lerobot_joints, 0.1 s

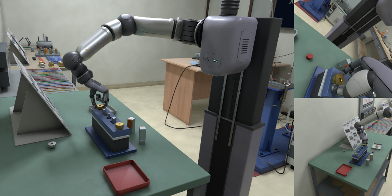R joints 99 43 49 67 139 88 40, 464 -248 106, 1 0 -100, -84 54 -1, 11, tips 13 24 104, 14 57 105, 6 37 54, -8 34 50. Torso joints 826. Base. Camera 886 547 436, -61 -73 -31, -78 63 5
{"j1.pos": 99.1, "j2.pos": 42.9, "j3.pos": 48.6, "j4.pos": 66.6, "j5.pos": 138.8, "j6.pos": 87.7, "j7.pos": 40.4, "grip.pos": 13, "thumb_x.pos": 12.7, "thumb_y.pos": 23.8, "thumb_z.pos": 104.4, "index_x.pos": 13.7, "index_y.pos": 57.0, "index_z.pos": 105.1, "middle_x.pos": 5.8, "middle_y.pos": 37.2, "middle_z.pos": 54.4, "ring_x.pos": -8.2, "ring_y.pos": 33.7, "ring_z.pos": 49.5, "t1.pos": 825.8, "forward.pos": 0.0, "left.pos": 0.0, "turn_left.pos": 0.0}

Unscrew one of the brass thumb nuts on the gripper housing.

{"j1.pos": 99.8, "j2.pos": 35.8, "j3.pos": 47.1, "j4.pos": 67.9, "j5.pos": 125.5, "j6.pos": 95.1, "j7.pos": 16.3, "grip.pos": 0, "thumb_x.pos": 14.6, "thumb_y.pos": 38.9, "thumb_z.pos": 99.9, "index_x.pos": 15.8, "index_y.pos": 39.6, "index_z.pos": 99.6, "middle_x.pos": 5.8, "middle_y.pos": 37.1, "middle_z.pos": 53.8, "ring_x.pos": -8.2, "ring_y.pos": 34.1, "ring_z.pos": 48.8, "t1.pos": 825.7, "forward.pos": 0.0, "left.pos": 0.0, "turn_left.pos": 0.0}
